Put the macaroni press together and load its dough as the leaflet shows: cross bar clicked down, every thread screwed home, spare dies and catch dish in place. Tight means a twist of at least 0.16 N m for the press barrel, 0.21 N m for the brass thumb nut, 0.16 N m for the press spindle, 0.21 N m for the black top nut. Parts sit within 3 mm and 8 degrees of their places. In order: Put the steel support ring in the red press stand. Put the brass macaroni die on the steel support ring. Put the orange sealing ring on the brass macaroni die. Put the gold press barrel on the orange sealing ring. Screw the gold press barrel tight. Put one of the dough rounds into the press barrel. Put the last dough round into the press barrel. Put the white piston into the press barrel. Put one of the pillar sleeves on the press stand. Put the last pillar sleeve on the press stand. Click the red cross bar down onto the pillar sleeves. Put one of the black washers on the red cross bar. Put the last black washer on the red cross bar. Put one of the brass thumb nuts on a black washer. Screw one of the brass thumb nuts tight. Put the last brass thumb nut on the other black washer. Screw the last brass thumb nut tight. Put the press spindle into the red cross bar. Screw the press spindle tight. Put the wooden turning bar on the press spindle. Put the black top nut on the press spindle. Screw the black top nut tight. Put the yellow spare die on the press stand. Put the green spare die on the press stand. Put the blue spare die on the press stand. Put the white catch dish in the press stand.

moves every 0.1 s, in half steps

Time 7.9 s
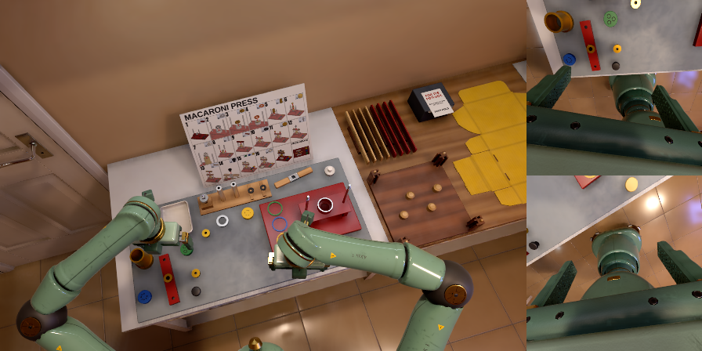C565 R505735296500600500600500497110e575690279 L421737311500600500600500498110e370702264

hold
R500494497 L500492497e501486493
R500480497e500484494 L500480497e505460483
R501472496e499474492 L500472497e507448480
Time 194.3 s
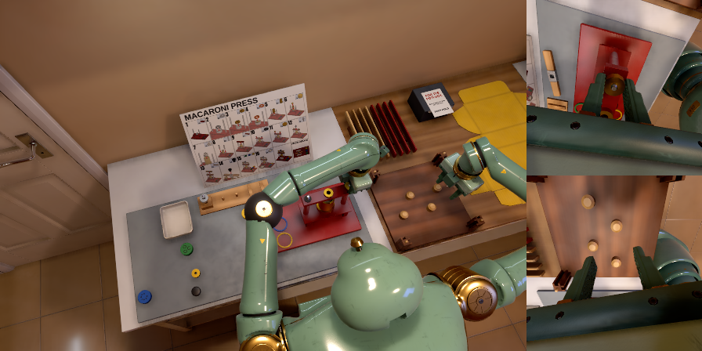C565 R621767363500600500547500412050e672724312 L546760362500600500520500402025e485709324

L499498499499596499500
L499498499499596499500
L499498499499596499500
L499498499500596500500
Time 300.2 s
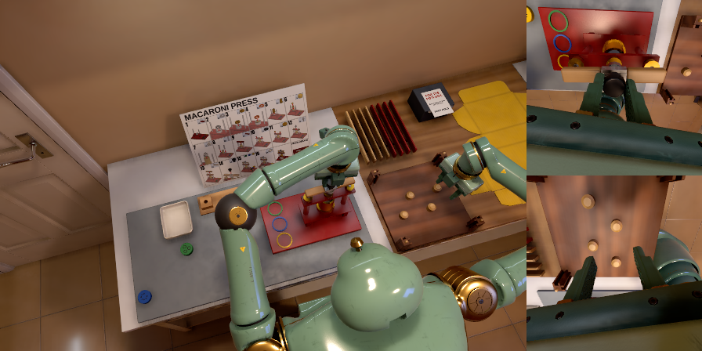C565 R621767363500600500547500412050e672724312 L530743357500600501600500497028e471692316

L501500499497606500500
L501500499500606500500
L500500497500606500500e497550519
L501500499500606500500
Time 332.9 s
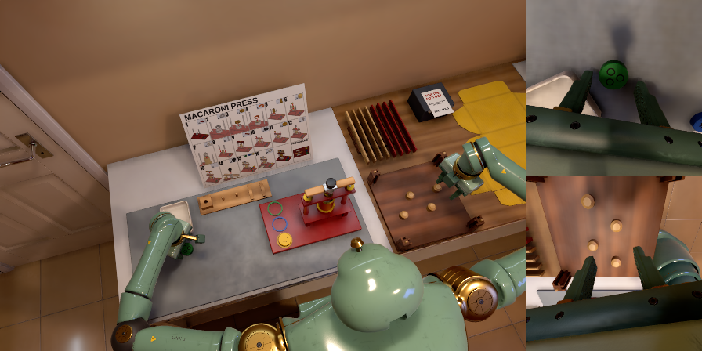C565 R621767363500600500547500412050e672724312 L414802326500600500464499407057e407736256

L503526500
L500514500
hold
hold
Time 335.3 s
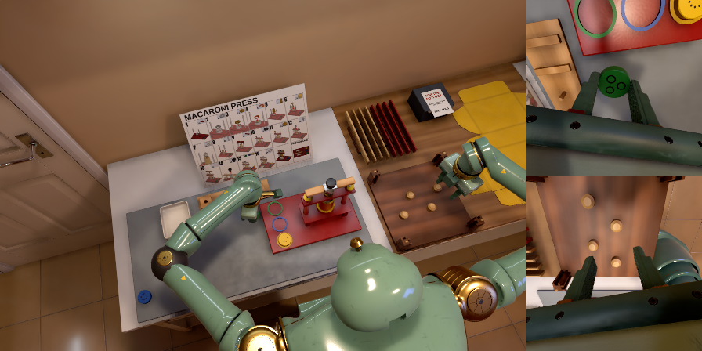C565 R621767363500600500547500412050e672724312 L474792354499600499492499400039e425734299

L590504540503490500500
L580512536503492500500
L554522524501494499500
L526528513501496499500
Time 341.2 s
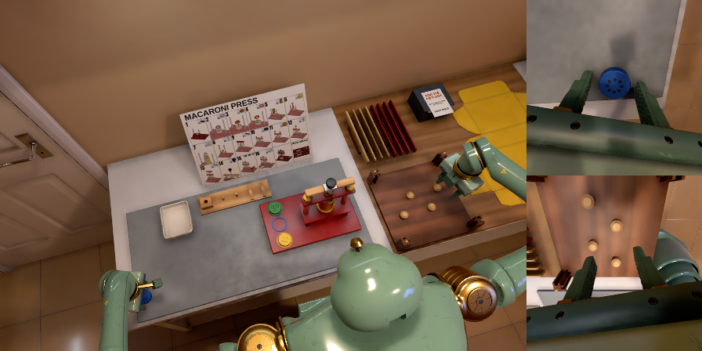C565 R621767363500600500547500412050e672724312 L385805287500600500498500400057e410728224

hold
hold
hold
hold
hold
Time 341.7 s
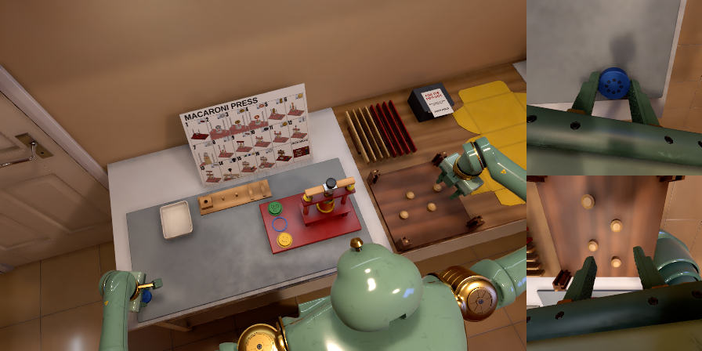C565 R621767363500600500547500412050e672724312 L385805287500600500498500400039e410728224

L501478501
L509460505500502500500
L535462518500508500500
L560472532500516500500
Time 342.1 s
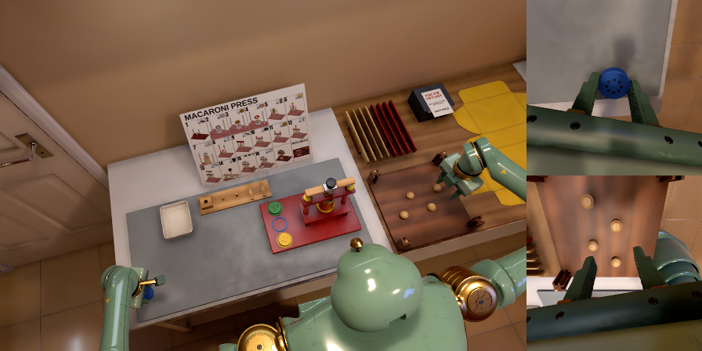C565 R621767363500600500547500412050e672724312 L390798290499600500494500400039e410727223

L576478544499522499500
L585482549499524499500
L588486549500526500500
L589488547501528499500
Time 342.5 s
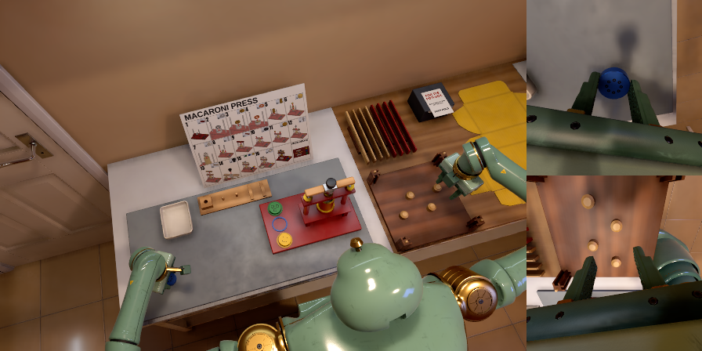C565 R621767363500600500547500412050e672724312 L409795301498600500474499403039e408728229

L589490547500530497500
L588490549499530499500
L587490550500532500500
L589492550501532499500e495506575
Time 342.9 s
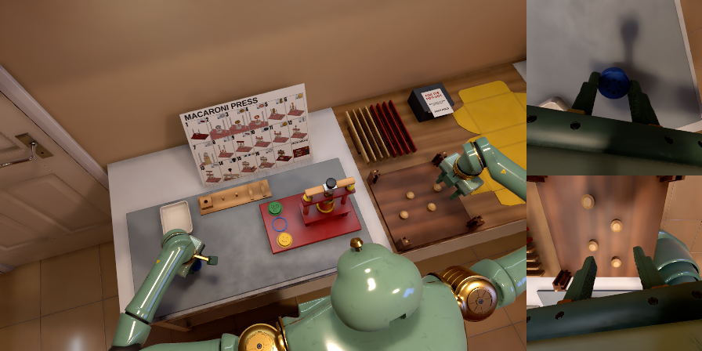C565 R621767363500600500547500412050e672724312 L429793312499600500452499412039e406731242

L589492550501532499500
L588492549500534500500
L589494547500534500500
L589494547501532499500
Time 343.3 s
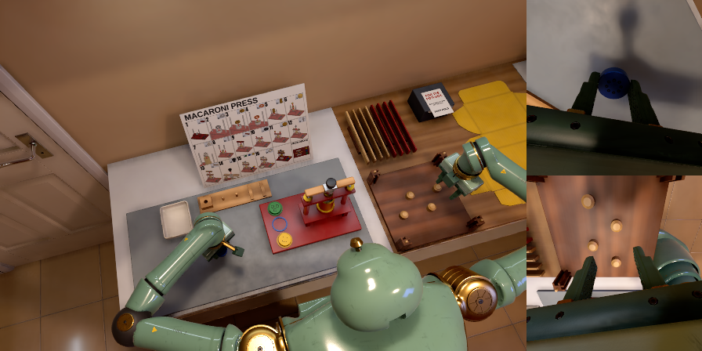C565 R621767363500600500547500412050e672724312 L449792323499600500431499427039e407732262

L588496549501532499500
L589496550501532499500
L589496550500530500500
L588498549500528500500
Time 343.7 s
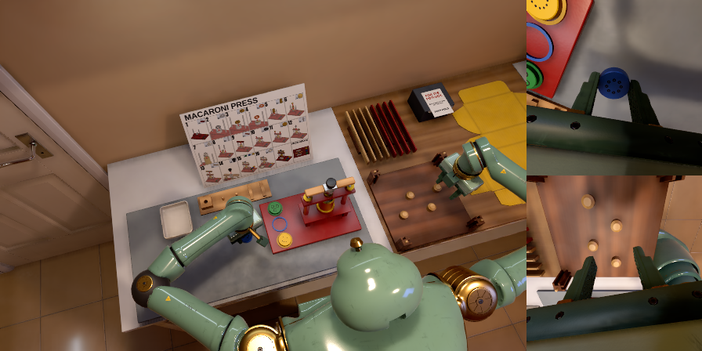C565 R621767363500600500547500412050e672724312 L469791334499600499416499446039e415734284

L588500549501526499500
L586502547501526499500
L583508545501524499500
L573514541501518499500
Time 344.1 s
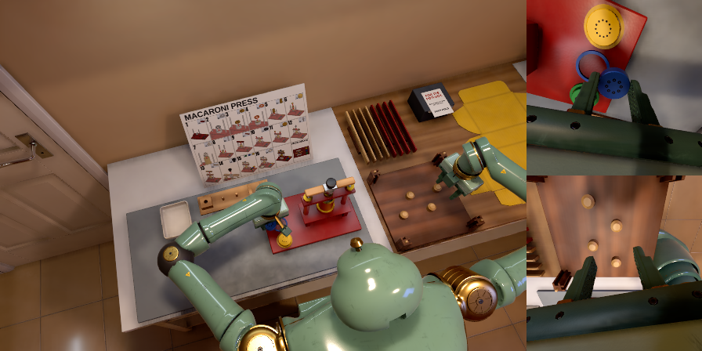C565 R621767363500600500547500412050e672724312 L488793345499600499407499463039e428736302

L548522527503512500500
L523526513503508500500
L509518505
hold
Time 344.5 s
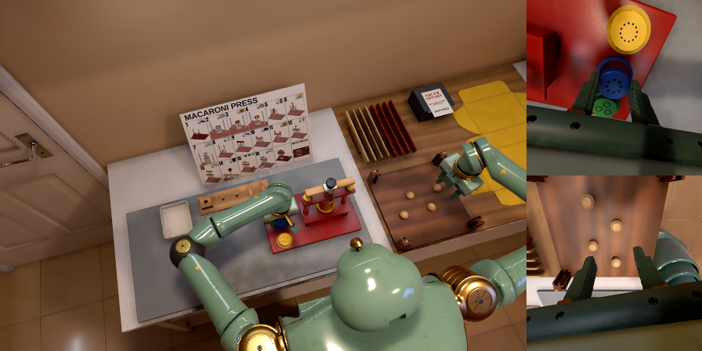C565 R621767363500600500547500412050e672724312 L493797348499600500405500467039e434739307

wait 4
L499500499
hold
hold
hold
L500500497
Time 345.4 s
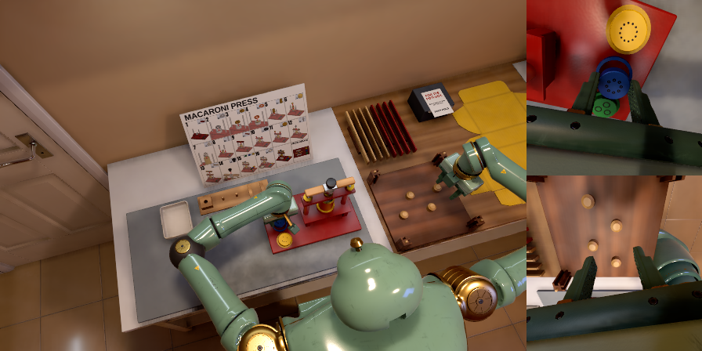C565 R621767363500600500547500412050e672724312 L493797348499600500406500467039e434740307

L501500496
L502504494
L503508497
L501510499
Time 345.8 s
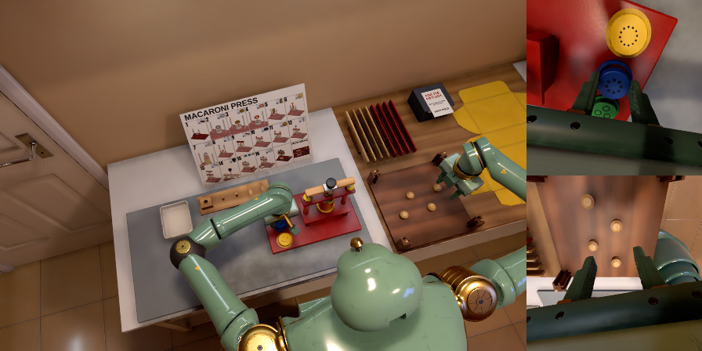C565 R621767363500600500547500412050e672724312 L493799347500600500406500467039e434740307

L500510500
L499506499
L499502499
hold
hold
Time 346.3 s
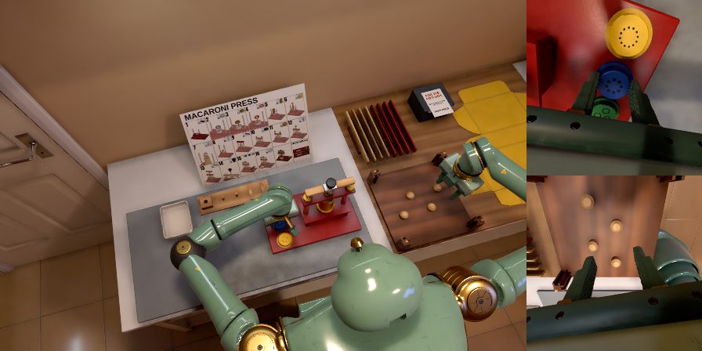C565 R621767363500600500547500412050e672724312 L493800347499600500406500467039e434741307

L500502500499500499513
hold
hold
hold
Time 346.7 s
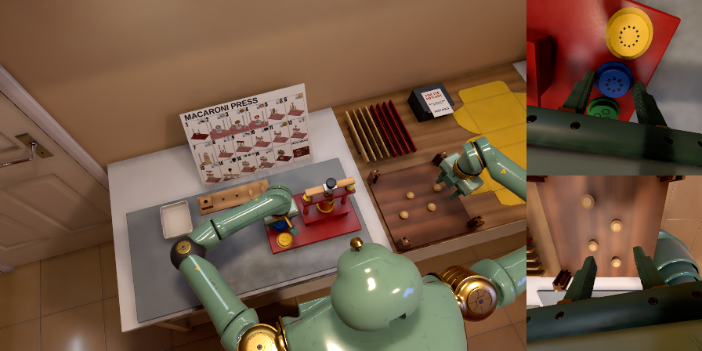C565 R621767363500600500547500412050e672724312 L493800347500600500406500467052e434742307

L497488497500498500500
L491470498500496500500
L474462496501488501472
L446468492500476500500
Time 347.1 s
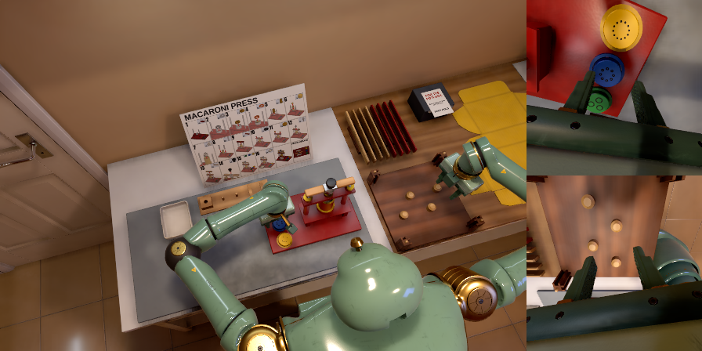C565 R621767363500600500547500412050e672724312 L489794346500600500408500460035e431738305

L423478490500466500500
L410484490500460500500
L404488487500454500500
L406490486500450500500
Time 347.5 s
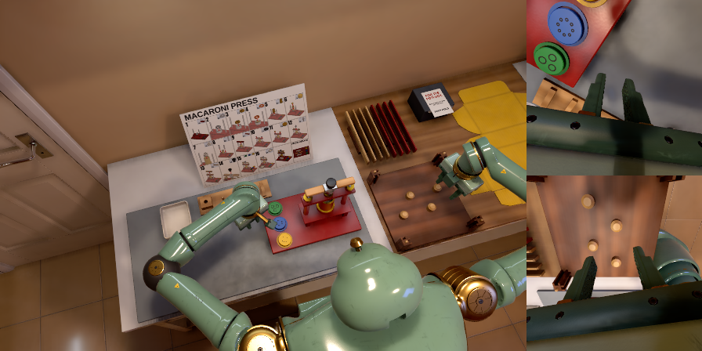C565 R621767363500600500547500412050e672724312 L468791344500600501426501433024e420734293

L406492486499448501500
L404494487499448501500
L403496489500446500500
L404498487500446500500
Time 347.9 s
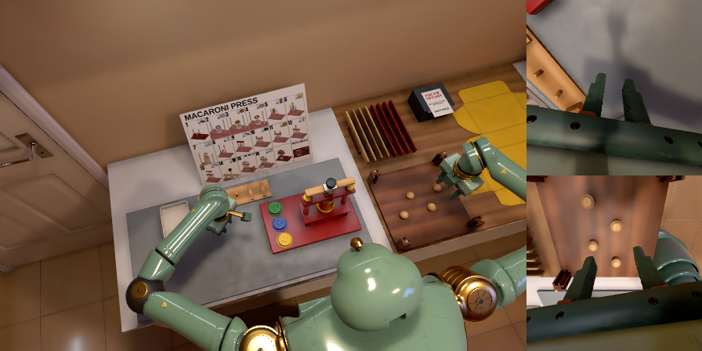C565 R621767363500600500547500412050e672724312 L447790341500600500460501409024e413732280

L404498487499446501500
L404500487499446501500
L404502487499450501500
L403504486500452500500
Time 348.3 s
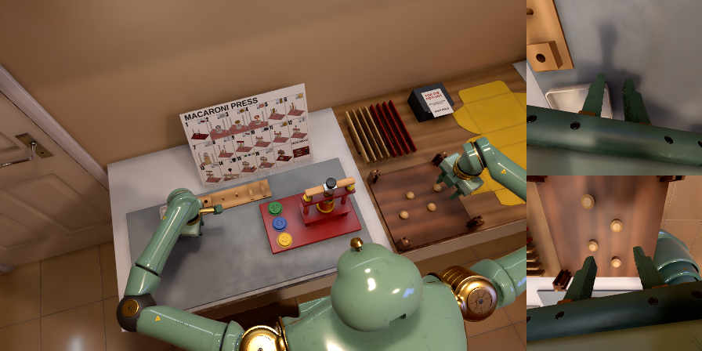C565 R621767363500600500547500412050e672724312 L426790338500600499499499400024e409731270

L407508487500456500500e493494472
L414514488499462501500
L433518491500472503500
L459524495501482501500
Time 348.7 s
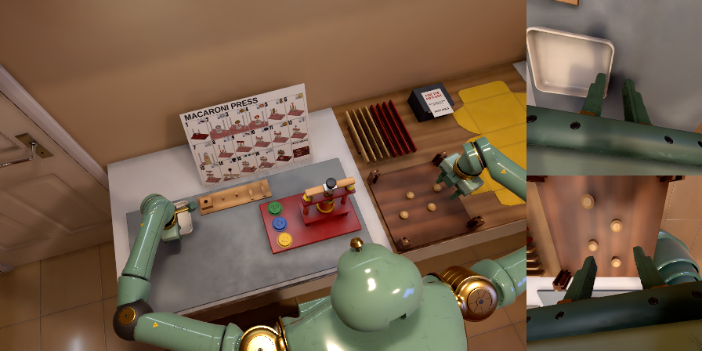C565 R621767363500600500547500412050e672724312 L409794336501600499525499403024e408731265

L481520497501490501500
L493510499
hold
hold
L501498499
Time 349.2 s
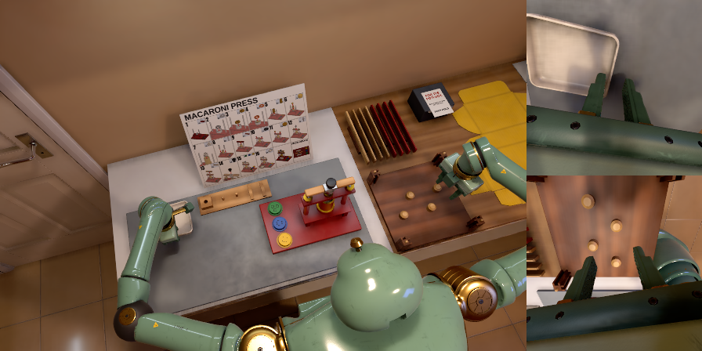C565 R621767363500600500547500412050e672724312 L407796336500600500527500404024e408732265

L501510501
L503530505
L505540507
L502538504
